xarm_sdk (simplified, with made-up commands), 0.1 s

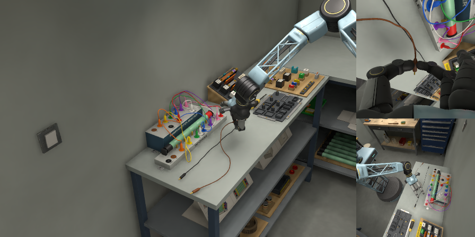R 759 -112 101, 34 -35 -88, 62 -62 48, 3, tips 0 -15 158, 30 106 170, 0 11 161, -30 106 170. Base. Camera 131 1331 1099, 47 -71 -52, -85 -51 -7
arm.set_servo_cartesian([759.1, -112.2, 101.0, 151.2, 0.3, 44.9])
arm.set_gripper_position(18)
arm.move_thumb(0.0, -15.1, 158.2)
arm.move_index(30.3, 106.0, 170.4)
arm.move_middle(0.0, 11.3, 160.8)
arm.move_ring(-30.3, 106.3, 170.4)
base.move(0.0, 0.0, 0.0)

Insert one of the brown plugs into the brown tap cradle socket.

arm.set_servo_cartesian([781.4, -76.4, 108.6, 143.7, -6.2, 35.3])
arm.set_gripper_position(0)
arm.move_thumb(0.0, -2.2, 150.2)
arm.move_index(30.3, 104.0, 171.4)
arm.move_middle(0.0, -10.7, 146.8)
arm.move_ring(-30.3, 104.3, 171.4)
